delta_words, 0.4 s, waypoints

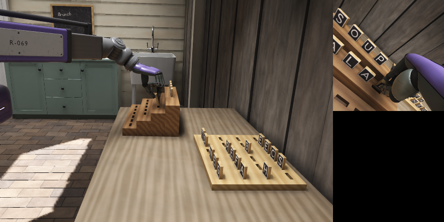R -32 243 1033, 25 96 -10, 97 -25 7, 4, tips 15 36 123, 22 55 121, 4 55 123, -9 31 78, -18 32 70. Base. Camera 382, 1 29 96, 100 -3 0

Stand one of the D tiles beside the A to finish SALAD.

R left 1 down 4 away 2 cw 1 tipleft 2 close 4t500509497i500496500m500495498r500500499l500500501
